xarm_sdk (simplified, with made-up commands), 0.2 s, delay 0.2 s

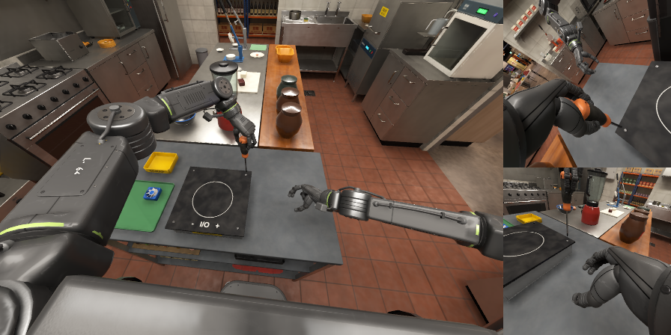R 419 -117 173, -13 51 -85, 97 25 1, 44, tips 12 11 104, 20 67 105, 5 68 105, -8 34 55, -18 33 50. L 580 79 279, 0 0 -100, 42 91 0, 26, tips 13 -19 104, 20 -57 106, 5 -57 105, -9 -35 47, -18 -35 43. Base. Head 6 51. Camera 130 7 720, 62 6 -78, 10 -99 0
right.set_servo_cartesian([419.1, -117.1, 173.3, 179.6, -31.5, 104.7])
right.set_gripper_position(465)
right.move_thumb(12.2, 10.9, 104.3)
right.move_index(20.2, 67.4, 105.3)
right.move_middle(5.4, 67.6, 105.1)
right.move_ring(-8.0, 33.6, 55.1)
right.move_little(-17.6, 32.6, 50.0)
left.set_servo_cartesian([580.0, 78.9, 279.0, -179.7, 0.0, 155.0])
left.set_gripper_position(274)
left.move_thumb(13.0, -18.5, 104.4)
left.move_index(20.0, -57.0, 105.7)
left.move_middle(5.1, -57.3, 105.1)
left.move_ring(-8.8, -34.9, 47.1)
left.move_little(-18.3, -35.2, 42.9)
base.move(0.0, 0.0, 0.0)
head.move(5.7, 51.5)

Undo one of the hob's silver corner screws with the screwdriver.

right.set_servo_cartesian([418.9, -116.9, 173.4, 179.6, -31.6, 104.8])
right.set_gripper_position(467)
right.move_thumb(12.0, 10.8, 104.2)
right.move_index(20.2, 67.6, 105.3)
right.move_middle(4.9, 67.3, 105.0)
right.move_ring(-8.0, 33.7, 54.9)
right.move_little(-17.9, 33.1, 49.5)
left.set_servo_cartesian([582.7, 81.8, 264.3, -180.4, 0.1, 155.0])
left.set_gripper_position(121)
left.move_thumb(14.7, -38.1, 99.2)
left.move_index(18.3, -45.8, 102.1)
left.move_middle(4.6, -46.6, 101.3)
left.move_ring(-8.9, -35.1, 47.0)
left.move_little(-17.9, -35.3, 42.8)
base.move(-0.1, 0.2, 0.0)
